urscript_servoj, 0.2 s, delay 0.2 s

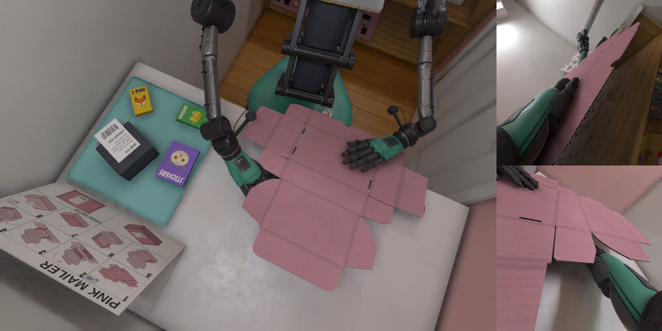R joints 54 23 -48 57 80 -48 -49, 632 -94 777, 9 15 -98, 55 81 17, 29, tips 56 104 74, 26 143 96, 4 153 102, -18 145 98, -39 121 88. L joints -2 14 10 88 97 -55 -107, 482 208 740, 58 -37 -72, -37 67 -64, 30, tips 55 -104 74, 28 -145 93, 4 -154 102, -18 -146 97, -40 -122 87. Torso joints 257. Base. Camera 852 -42 1696, -27 -8 -96, -27 96 -1
servoj([0.9338, 0.3999, -0.8400, 0.9978, 1.3981, -0.8445, -0.8483]) # right
rq_move(178) # right
set_thumb([0.056, 0.104, 0.074]) # right
set_index([0.026, 0.143, 0.096]) # right
set_middle([0.004, 0.153, 0.102]) # right
set_ring([-0.018, 0.145, 0.098]) # right
set_little([-0.039, 0.121, 0.088]) # right
servoj([-0.0428, 0.2360, 0.1770, 1.5359, 1.6971, -0.9636, -1.8714]) # left
rq_move(175) # left
set_thumb([0.055, -0.104, 0.074]) # left
set_index([0.028, -0.145, 0.093]) # left
set_middle([0.004, -0.154, 0.102]) # left
set_ring([-0.018, -0.146, 0.097]) # left
set_little([-0.040, -0.122, 0.087]) # left
set_torso([0.257])
set_base([0.000, 0.000, 0.0000])

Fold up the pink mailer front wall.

servoj([0.9276, 0.3721, -0.8307, 0.9745, 1.4065, -0.8164, -0.8771]) # right
set_thumb([0.056, 0.105, 0.074]) # right
set_middle([0.004, 0.152, 0.103]) # right
set_little([-0.040, 0.123, 0.085]) # right
servoj([-0.0384, 0.2380, 0.1726, 1.5265, 1.6880, -0.9615, -1.8736]) # left
rq_move(181) # left
set_thumb([0.057, -0.103, 0.075]) # left
set_index([0.027, -0.144, 0.096]) # left
set_middle([0.005, -0.153, 0.102]) # left
set_ring([-0.018, -0.145, 0.097]) # left
set_little([-0.040, -0.122, 0.086]) # left
set_base([0.000, 0.000, 0.0001])
